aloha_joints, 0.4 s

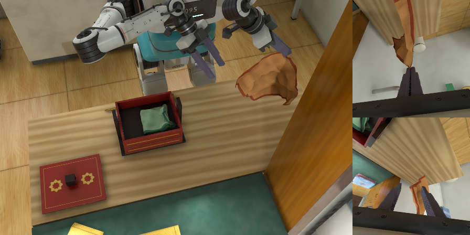R joints 109 31 -78 135 76 -77 71, 377 23 246, 53 44 -72, -64 77 0, 60. L joints 144 6 -123 76 109 -115 121, 475 211 381, 15 71 -69, -98 21 0, 1. Torso joints 247. Base. Camera 1152 -358 1227, -53 16 -84, 28 96 1
[2.519, 0.107, -2.150, 1.327, 1.910, -2.010, 2.116, 0.01, 1.901, 0.535, -1.354, 2.355, 1.331, -1.344, 1.231, 0.47, 0.247, 0.000, 0.000, 0.000]

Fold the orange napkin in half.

[2.518, 0.105, -2.150, 1.324, 1.910, -2.011, 2.116, 0.00, 1.872, 0.566, -1.347, 2.335, 1.345, -1.295, 1.123, 0.28, 0.247, 0.000, 0.000, 0.000]
